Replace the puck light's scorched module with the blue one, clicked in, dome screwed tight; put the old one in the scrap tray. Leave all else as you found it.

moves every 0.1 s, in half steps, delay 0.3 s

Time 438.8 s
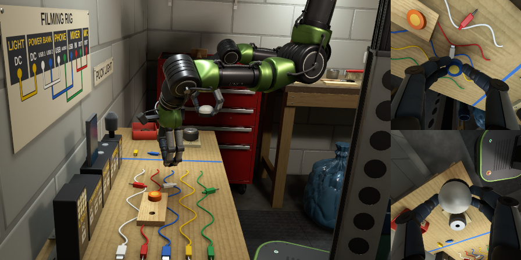C518 R516585584500600500592500460047t500466646i512531646m488530645e615528601 L488589472501600497456503590020t500518643i512484646m488479646e572527491

L529498663
L529498663503498501500
L528498661
L527496659503498501500
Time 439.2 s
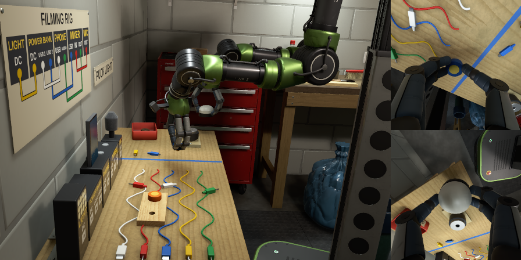C518 R516585584500600500592500460047t500466646i512531646m488530645e615528601 L492588500502600496455504589020t500518643i512484646m488479646e583529498

L526496653
L526496642503498501500
L521498627
L518498611
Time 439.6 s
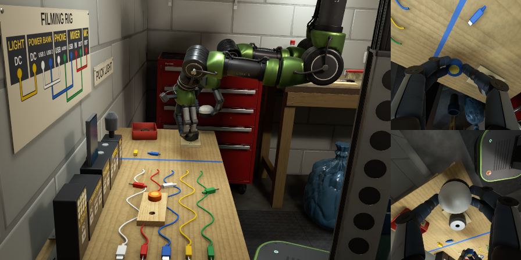C518 R516585584500600500592500460047t500466646i512531646m488530645e615528601 L496588528501600497454504589019t500518643i512484646m488479646e589529500

L514498588t500468482m500532485
L512500565500498500500
L509500540
hold
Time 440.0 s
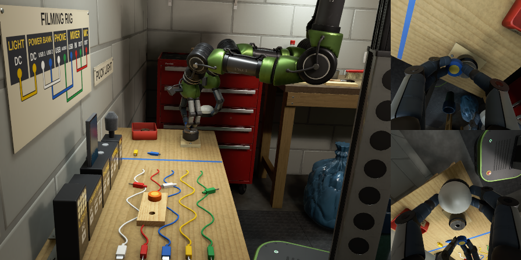C518 R516585584500600500592500460047t500466646i512531646m488530645e615528601 L499587549501600497453503588019t500518643i512484646m488479646e587529501

hold
hold
hold
hold
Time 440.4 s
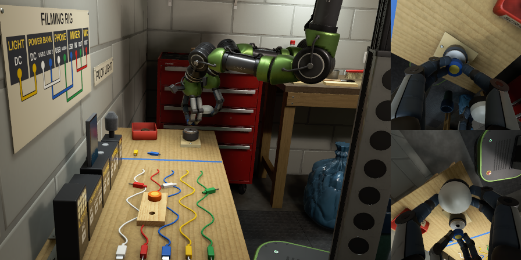C518 R516585584500600500592500460047t500466646i512531646m488530645e615528601 L501587556501600497453503588019t500518643i512484646m488479646e585529502

L500502500
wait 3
L499510498496500495500
L499518498490500493500
L500520500490500493500
L503518501
